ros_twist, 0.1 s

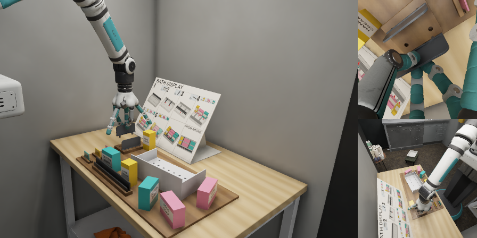R 630 128 106, 1 -1 -100, 10 99 -1, 2, tips 0 -7 146, 99 -32 140, 6 7 147, -6 7 147, -99 -32 140. Base. Camera -63 -767 518, 72 62 -32, 67 -74 4

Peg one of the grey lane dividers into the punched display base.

twist: {linear: {x: -0.018, y: -0.054, z: 0.188}, angular: {x: 0.04, y: -0.14, z: 0.00}}
gripper: {position: 0.000}
thumb: {thumb_x: 0.000, thumb_y: 0.000, thumb_z: 0.000}
index: {index_x: 0.000, index_y: 0.000, index_z: 0.000}
middle: {middle_x: 0.000, middle_y: 0.000, middle_z: 0.000}
ring: {ring_x: 0.000, ring_y: 0.000, ring_z: 0.000}
little: {little_x: 0.039, little_y: 0.015, little_z: 0.014}
cmd_vel: {linear: {x: 0.000, y: 0.000}, angular: {z: 0.00}}
